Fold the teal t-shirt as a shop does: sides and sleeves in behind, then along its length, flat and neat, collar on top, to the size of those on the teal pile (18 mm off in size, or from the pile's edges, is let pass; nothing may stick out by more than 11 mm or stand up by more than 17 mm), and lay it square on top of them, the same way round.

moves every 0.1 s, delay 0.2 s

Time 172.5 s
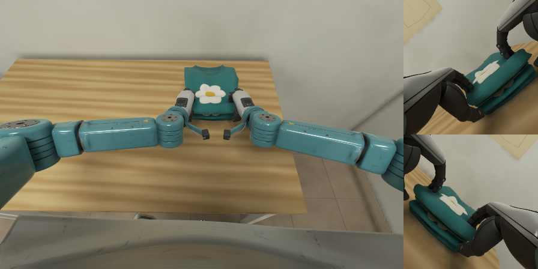C559 R527632354490591540492459591052t515513624i521580625m504581626e598580280 L489632354510591540495541409052t515486624i521420626m504419626e414583292

R500500502t501518497i499488498m500492498 L500500502t501483497i500511498m500507499
R500500502t500504500i500495500m500495500 L500500502t500497500i500505500m500504500
R501499502t500499500i500499500m500498500 L500499502t500498500i500503500m500502500
R501498502t500509498i500493499m500496499 L499498502t500489498i499509499m500506499
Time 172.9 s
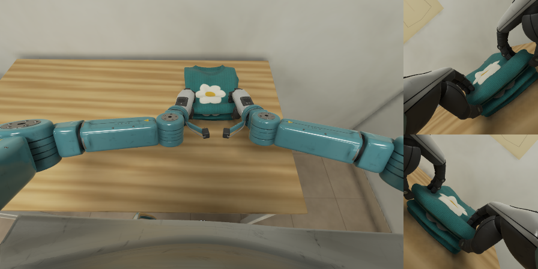C559 R527632356490591540492459591032t516526623i521571625m504575625e597580281 L489632355510591541495541409033t516475623i521429625m504425625e414583293

R500498503t502526492i499483495m500491497 L499498503t502472491i499519494m500511497e500496504
R500498503t504537485i499475492m500486496 L500498503t504464485i499525491m500514495
R500498502t504530487i499480493m500487497 L500498503t503473488i500519493m500512497
R501498502t502521490i500483494m500491498 Lt502482493i500515495
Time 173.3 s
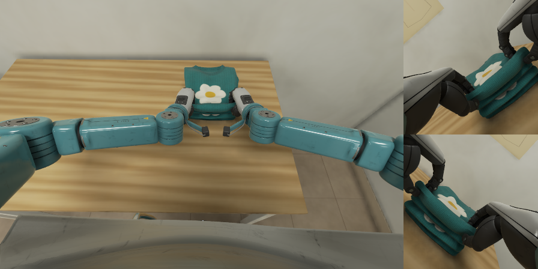C559 R527631357490591540492459591010t516539620i520561623m504568623e597580281 L489631356510591541495541409008t516460620i520440622m504433623e414582293

R501499502t502519492i500484495 L500499501t502484493
R501500502i500483494m501493498 L500500502t501483493i499516495m500506499
R500501502t501517492i499484494m501493498 L500501503t501485494i499515495
R500501503t501518492i499483494m501492498 L500501503t501483492i499517494m500507498
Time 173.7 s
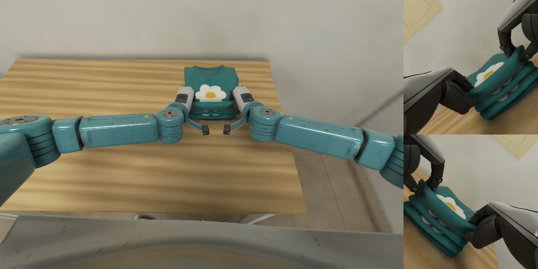C559 R527631357490591540492459591003t517543620i521560623m504562623e597579282 L489630357510591541495541409004t517458620i522440624m504438623e414581294

R500501503t501517492i499484494m500493498 L500501503t501481492i498518494m501508498
R500502502t502521490i499481493m500491497 L500502502t502478490i498520492m501509497
R500502502t502527486i498478490m500490496 L499502502t502474487i498522490m501510496
R500502502i498477490m500489496 Lt503472485i499524489m500511495
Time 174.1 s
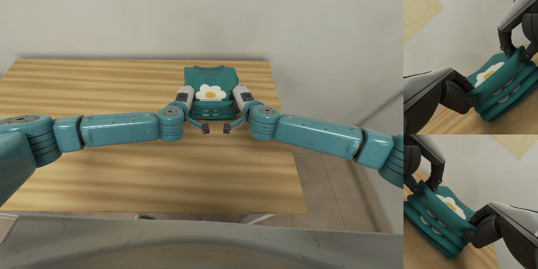C559 R527631358490591540492459591003t518542621i522559624m505561624e596579282 L489631358510591541495541409004t517459621i522441624m504440624e415581294

Rt502529485 L500502502t503470484i499525488
Rt502529484i496477489m500488495 L500502502m500511495
R501501501i500475489 Li500526488
Rt504530484m501488495 Lt503469483m501512495
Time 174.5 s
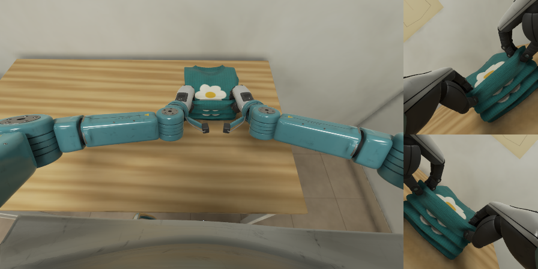C559 R527631359490591540492459591002t516542621i519559625m504559624e596580282 L489631359510591541495541409003t517459622i520441625m504441624e415581294

R500501501
Rt504531483i500474488 Li498527487
Rm501488495 Lm500512494
Ri500473487m501487494
hold
Rt504532482 Li497527487
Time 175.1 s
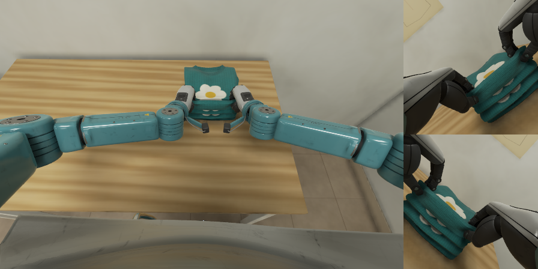C559 R527631359490591540492459591002t516542622i520559625m504559625e596580282 L489631359510591541495541409003t518459622i522441625m505441625e415581294

hold
hold
Lt503468482
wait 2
Lm500513494
hold
Li498528487
hold
Lm502512494
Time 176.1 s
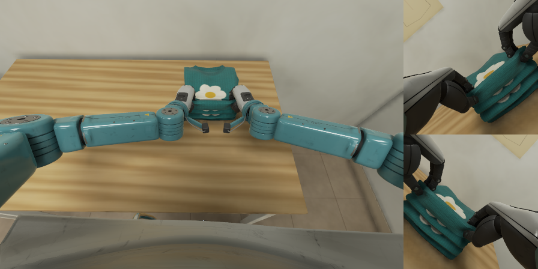C559 R527631359490591540492459591002t517542622i522559625m504559625e596580282 L489631359510591541495541409002t517459622i521441625m503442625e415581294

Lt503467482i498528486
R500498502 L500498502
R500494505 L500494504500499501500m501513494
R500490508e500492506 L500490507
R500487509501500501500e500491506 L500486509501500500500
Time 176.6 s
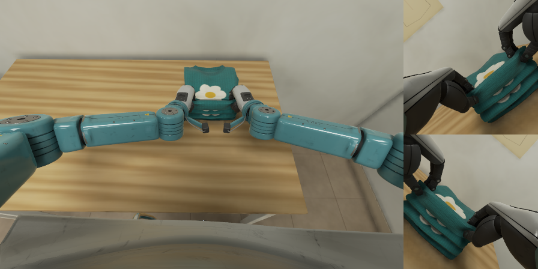C559 R527631359490591540492459591002t517542622i522559625m504559625e596579282 L489631359510591541495541409002t518459622i522441626m504442625e415581294

R500484510502500501500 L500483511502500500500t503466481
R500482512502500500500 L500482512502500500500i497529486
R500480514502500500500 L501480514502500500500
R500478515502500500500 L501478515502500500500
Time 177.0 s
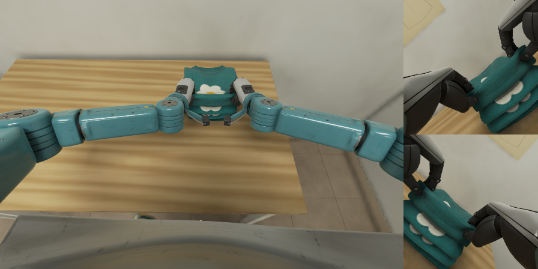C559 R527626363489590541493458590002t517542622i522559625m504559625e596577284 L489626362509590542495543410002t518459622i522441626m505442625e415579296

R500476516502500500500 L500476516502500500500m500514493e501486510
R501474518502500500500 L500474517502500500500
R501474519502500500500e498485510 L500474519502500500500
R500474520502500500500e497484510 L501473520503500500500
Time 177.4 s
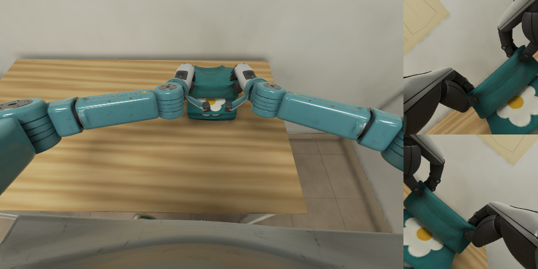C559 R527616369489589544492455589002t517542622i522559625m504559625e596572287 L489616369509589545495545411002t518459623i522442626m504442625e416574299

R500473521502500500500e496485510 L501473521
R501473522503500500500e495486510 L500473522502500500500
R500473523503500500500e494486510 L500473523503500500500
R500473524503500500500e492486510 L500473524503500500500
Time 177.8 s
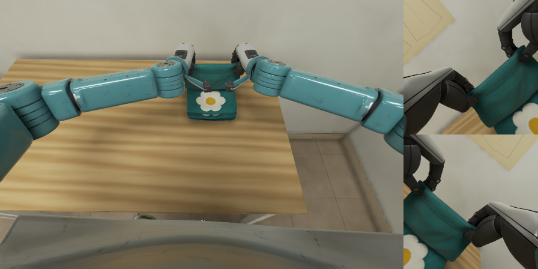C559 R527605378489588547492453588002t517542622i522559625m504559625e594566292 L490605378509588547495548412002t518459623i522442626m503443625e417568303

R500474525e490486510 L500474525503500500500
R500476525502500500500e489486510 L500476525503500500500
R501479525503500500500e489488509 L500480525
R501482525503500500500e487489509 L500481525502500500500
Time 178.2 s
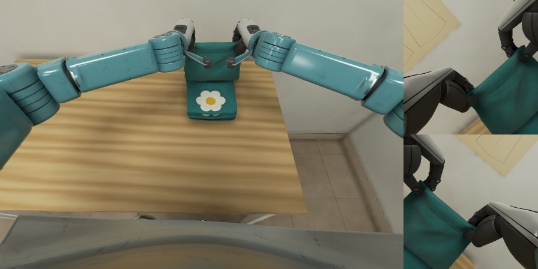C559 R527593389489586550492449586002t517542622i522559625m504559625e591560296 L490593388509586551495551414002t518459623i522442626m503443625e420562306

R501483525503500500500 L500483524503500500500
R500485524 L500485524503500500500
R500487523502500500500 L499488523503500500500
R500489523503500500500 L500489522
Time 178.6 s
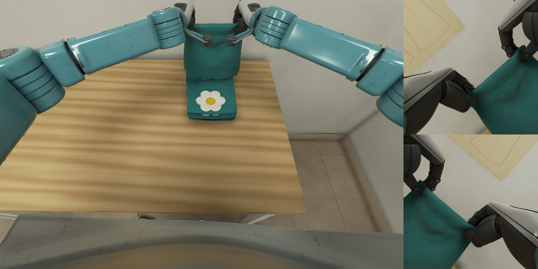C559 R528585400489584553492446584002t517542622i522559625m504559625e585555300 L490585399509584553495554416002t518459623i522441626m503443625e425557309

R501491520 L500491520502500500500
R501492518502501501500 L500492518
R500493516 L500493515502500500500
R500495513501500500500 L500495513
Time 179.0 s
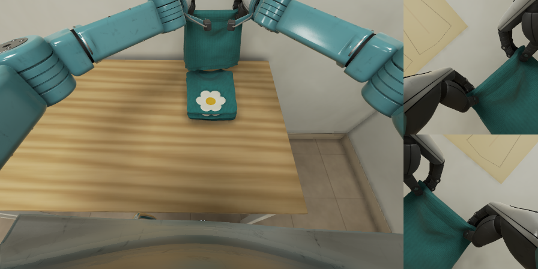C559 R528580409489583555492444583002t517542622i522559625m504559625e578552303 L490580409509582556495556418002t518459623i522441626m503443625e431554311

R500497509 L500496509
R500499504501500500500
hold
hold
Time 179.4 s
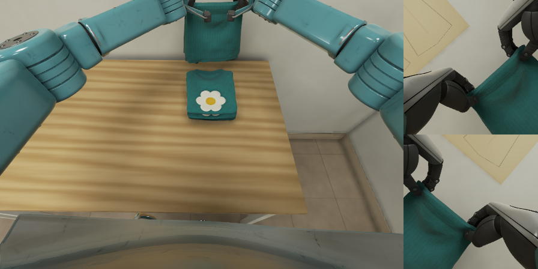C559 R528578415489582556493443582002t517542622i522559625m504559625e572550305 L490578414509582557495558418002t518459623i522441626m503443625e436552311

hold
hold
hold
hold
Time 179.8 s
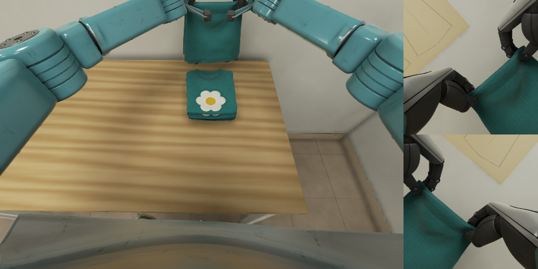C559 R528578415489581557493442581002t517542622i522559625m504559625e571550305 L490578415509582557495558419002t518459623i522441626m503443625e436552312

hold
hold
hold
hold
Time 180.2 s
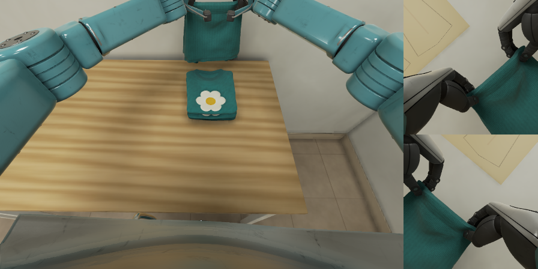C559 R528578415489581557493442581002t517542622i522559625m504559625e571550305 L490578414509582557495558419002t518459623i522441626m503443625e436552312

hold
hold
hold
hold
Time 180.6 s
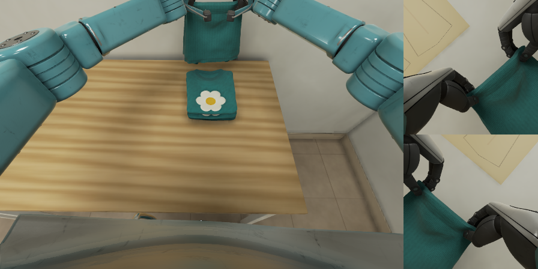C559 R528578415489581557493442581002t517542622i522559625m504559625e571550305 L490578414509582557495558419002t518459623i522441626m503443625e436552312

hold
hold
R500503500501500500500 L500503500501500500500
R500506499 L500507500
R500508499502500500500 L500509500502500500500
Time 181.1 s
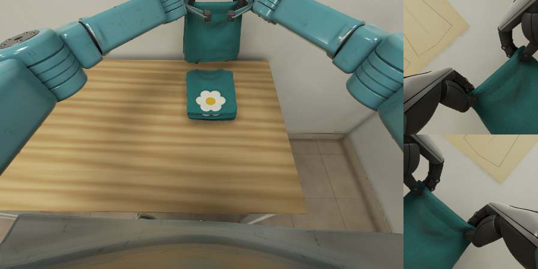C559 R528578415489581557493442581002t517542622i522559625m504559625e571550305 L490578414509582557495558419002t518459623i522441626m503443625e436552312

R501508498 L500509499t503465481
R501509497502500499500 L500509498502499500500
R500508496503500499500 L500508497502499500500
R500508493 L500508494502500500500t503465480i497530485e494505499
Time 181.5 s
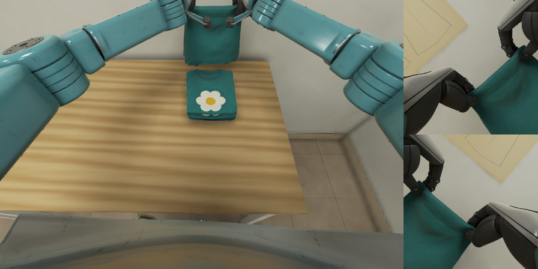C559 R528581415489580559493441580002t517542622i522559625m504559625e572553304 L490581414509580559495560420002t518459623i522441626m503443625e436554311

R500507490502500500500e512507496 L500508491502500500500e490506498
R500508488502500500500 L500507488502500500500e489508497
R500506487502500500500 L500506486502500500500e488508496
R500504485502500500500 L500505485502500500500
